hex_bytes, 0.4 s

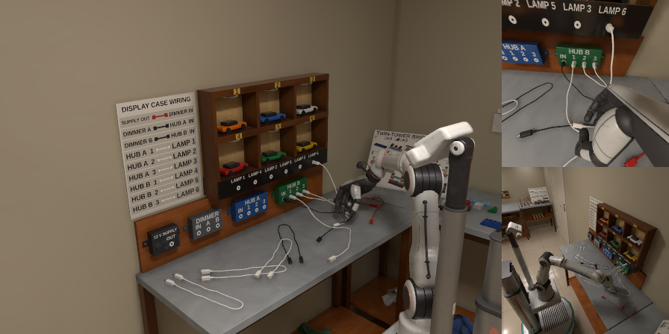R 357 776 1694, -34 88 -34, -43 17 89, 6, tips 24 47 155, 25 87 157, 9 62 105, -14 57 93, -30 55 85. Base. Camera 835, -1 31 95, 100 4 0

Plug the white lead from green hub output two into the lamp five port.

73E90C8907DE8614E4F54800800800800800800800800800800800800800800800800800800
